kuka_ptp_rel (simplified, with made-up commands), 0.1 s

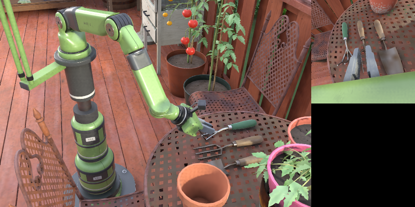R joints 18 73 72 -78 -53 -120, 617 -19 808, 59 56 -58, 69 -73 0, 15. Camera 828 -783 1506, -40 69 -60, 87 50 0

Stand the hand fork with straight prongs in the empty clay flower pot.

PTP_REL {A1 -0.21, A2 3.40, A3 -2.77, A4 0.81, A5 -0.09, A6 -0.99}
